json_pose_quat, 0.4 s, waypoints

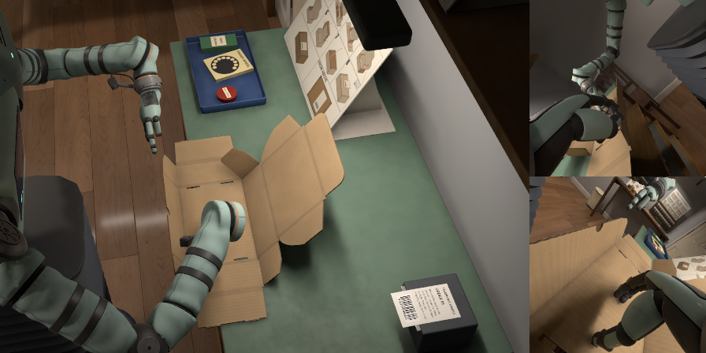R 465 -47 815, 0 1 -100, 5 100 1, 55, tips 13 4 105, 17 72 106, 4 73 105. L 363 221 862, 4 -34 -94, -11 93 -34, 0, tips 28 -65 80, 24 -92 102, 5 -34 54. Base. Camera 399 -1007 2095, 12 65 -75, 98 -19 -1
{"right": {"position": [0.465, -0.047, 0.815], "rotation": [0.001, -0.027, -1.000, -0.003], "gripper": 0.055, "thumb": [0.013, 0.004, 0.105], "index": [0.017, 0.072, 0.106], "middle": [0.004, 0.073, 0.105]}, "left": {"position": [0.363, 0.221, 0.862], "rotation": [0.012, -0.058, 0.983, -0.172], "gripper": 0.000, "thumb": [0.028, -0.065, 0.080], "index": [0.024, -0.092, 0.102], "middle": [0.005, -0.034, 0.054]}, "base": [0.000, 0.000, 0.000]}

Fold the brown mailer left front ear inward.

{"right": {"position": [0.465, -0.048, 0.808], "rotation": [0.002, -0.028, -1.000, -0.003], "gripper": 0.027, "thumb": [0.013, 0.021, 0.104], "index": [0.017, 0.063, 0.105], "middle": [0.004, 0.068, 0.104]}, "left": {"position": [0.364, 0.220, 0.857], "rotation": [0.010, -0.058, 0.983, -0.172], "thumb": [0.028, -0.065, 0.079]}}
